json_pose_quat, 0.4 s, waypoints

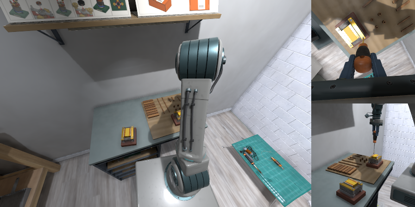R 497 -191 267, -1 -1 -100, 93 -38 -1, 31. Base. Camera 1 137 749, 67 -11 -73, -17 -99 0
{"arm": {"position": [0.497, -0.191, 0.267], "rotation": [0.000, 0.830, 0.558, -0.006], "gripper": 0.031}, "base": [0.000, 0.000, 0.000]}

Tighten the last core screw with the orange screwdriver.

{"arm": {"position": [0.495, -0.189, 0.265], "rotation": [-0.001, 0.931, 0.364, -0.002], "gripper": 0.021}}
